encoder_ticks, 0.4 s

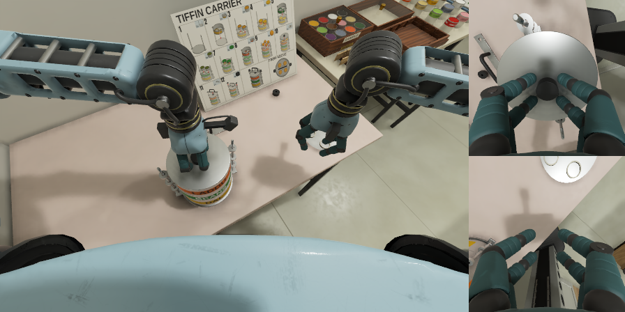R joints 93 64 -94 131 -89 88 -2, 363 -200 160, 0 0 -100, -36 -93 0, 29, tips 19 -22 131, 19 22 131, -19 22 131, -19 -22 131. L joints 100 39 -97 131 -85 85 -83, 322 85 173, 0 0 -100, -100 -10 0, 27, tips 19 22 131, 19 -22 131, -19 -21 131, -19 22 131. Torso joints 675. Base. Head 0 63. Camera 116 -1 575, 45 0 -89, 0 -100 0
3111,2771,978,3537,1031,3052,2030,29,19,-22,131,19,22,131,-19,22,131,-19,-22,131,3186,2496,947,3542,1085,3012,1103,27,19,22,131,19,-22,131,-19,-21,131,-19,22,131,675,0,0,2048,2048,2764

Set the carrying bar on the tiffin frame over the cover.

3111,2771,978,3536,1031,3052,2030,29,19,-23,131,19,22,132,-19,22,132,-19,-23,131,3208,2486,983,3489,1134,3045,1023,24,19,20,131,19,-20,131,-19,-20,131,-19,21,131,675,0,0,2048,2047,2762
